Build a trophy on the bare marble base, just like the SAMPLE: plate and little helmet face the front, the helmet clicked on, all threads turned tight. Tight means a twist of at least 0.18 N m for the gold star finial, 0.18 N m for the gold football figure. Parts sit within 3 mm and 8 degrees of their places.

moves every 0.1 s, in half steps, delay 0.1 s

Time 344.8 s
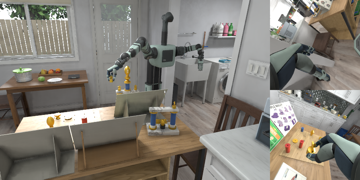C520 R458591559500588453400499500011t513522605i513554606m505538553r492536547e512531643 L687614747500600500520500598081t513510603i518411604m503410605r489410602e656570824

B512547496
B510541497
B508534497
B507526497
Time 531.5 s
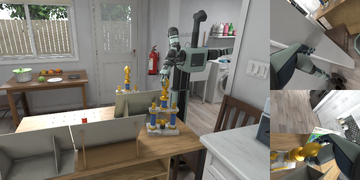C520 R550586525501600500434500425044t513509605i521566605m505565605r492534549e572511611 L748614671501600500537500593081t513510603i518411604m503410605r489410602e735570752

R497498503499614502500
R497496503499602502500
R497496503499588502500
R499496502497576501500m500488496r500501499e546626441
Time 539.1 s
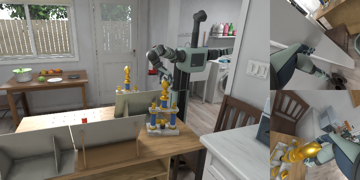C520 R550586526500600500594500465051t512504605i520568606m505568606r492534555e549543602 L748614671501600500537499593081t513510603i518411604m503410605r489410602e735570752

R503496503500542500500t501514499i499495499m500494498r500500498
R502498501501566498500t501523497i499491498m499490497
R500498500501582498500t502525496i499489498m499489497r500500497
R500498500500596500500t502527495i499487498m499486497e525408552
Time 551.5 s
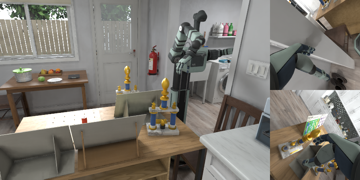C520 R583572544500600500412500453064t513501604i520578606m506578606r491533555e598502620 L748614671501600500537500593081t513510603i518411604m503410605r489410602e735570752

hold
hold
hold
hold
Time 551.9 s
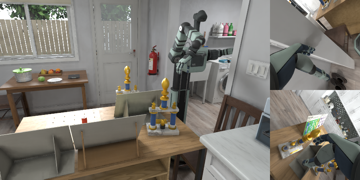C520 R583572544500600500412500453064t513501604i520578606m506578606r491533555e598502620 L748614671501600500537500593081t513510603i518411604m503410605r489410602e735570752

hold
hold
hold
hold
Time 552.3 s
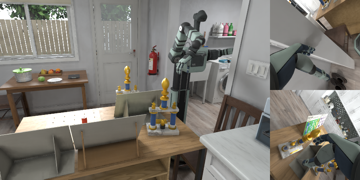C520 R583572544500600500412500453064t513501604i520578606m506578606r491533555e598502620 L748614671501600500537500593081t513510603i518411604m503410605r489410602e735570752

done
